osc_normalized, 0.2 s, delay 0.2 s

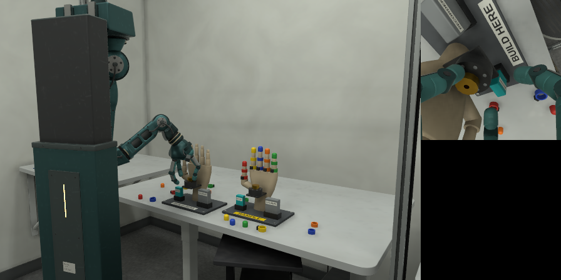R 278 -182 123, 24 2 -97, -20 98 -2, 63, tips 0 -42 153, 33 19 152, -33 19 153. Base. Camera -947 -744 459, 93 34 -14, 34 -94 0

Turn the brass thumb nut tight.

[0.040, 0.075, -0.001, 0.000, 0.000, 0.000, 0.21, 0.000, 0.000, 0.000, 0.000, 0.000, 0.000, 0.000, 0.000, 0.000, 0.000, 0.000, 0.000]
